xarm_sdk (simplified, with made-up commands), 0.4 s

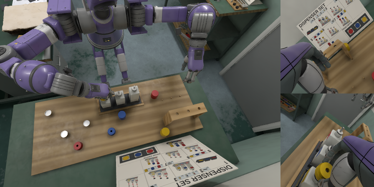R 467 -80 142, -2 0 -100, 0 100 0, 34, tips 15 21 124, 24 70 125, 6 70 125, -10 43 56. L 488 322 239, 0 0 -100, -98 18 0, 50, tips 15 -14 124, 23 -80 126, 7 -80 125, -10 -40 66. Base. Camera 767 -14 766, -39 17 -90, 26 96 7
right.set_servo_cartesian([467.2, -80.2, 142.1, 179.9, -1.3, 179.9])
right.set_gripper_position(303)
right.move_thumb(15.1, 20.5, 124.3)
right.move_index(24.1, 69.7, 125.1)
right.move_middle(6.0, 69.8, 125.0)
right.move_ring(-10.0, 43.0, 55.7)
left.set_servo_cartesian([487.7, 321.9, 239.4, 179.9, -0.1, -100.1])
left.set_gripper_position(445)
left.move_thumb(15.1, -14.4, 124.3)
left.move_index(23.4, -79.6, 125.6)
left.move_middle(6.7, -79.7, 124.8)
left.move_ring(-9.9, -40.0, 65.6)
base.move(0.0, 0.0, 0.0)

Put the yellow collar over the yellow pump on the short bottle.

right.set_servo_cartesian([467.3, -79.8, 131.0, 179.9, -1.3, 179.9])
right.set_gripper_position(171)
right.move_thumb(16.1, 38.7, 120.6)
right.move_index(22.8, 60.4, 123.0)
right.move_middle(5.9, 60.5, 122.0)
right.move_ring(-10.0, 43.0, 55.6)
left.set_servo_cartesian([487.8, 321.6, 239.3, 179.9, -0.1, -100.1])
left.set_gripper_position(446)
left.move_thumb(15.1, -13.7, 124.3)
left.move_index(23.5, -80.0, 125.4)
left.move_middle(6.7, -79.9, 124.8)
left.move_ring(-9.9, -40.2, 65.5)
base.move(0.0, 0.1, 0.0)
